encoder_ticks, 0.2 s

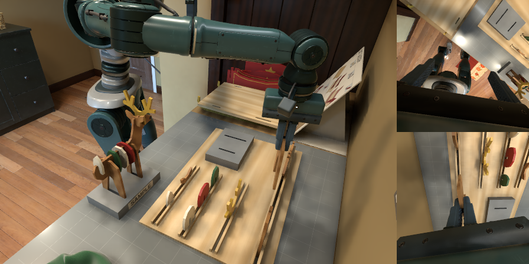R joints 100 58 -107 65 -82 84 -74, 530 -471 206, 1 0 -100, -98 18 -1, 6. L joints 136 6 -100 105 -45 77 -91, 284 -51 374, 0 0 -100, 0 -100 0, 110. Torso joints 492. Base. Camera 373 -945 543, -5 83 -56, 100 8 2
3183,2708,834,2787,1117,3005,1206,6,3600,2121,912,3247,1531,2922,1017,110,492,0,0,2048

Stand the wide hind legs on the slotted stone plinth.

3197,2722,837,2873,1114,3013,1164,0,3599,2121,911,3247,1530,2921,1018,110,492,0,0,2048
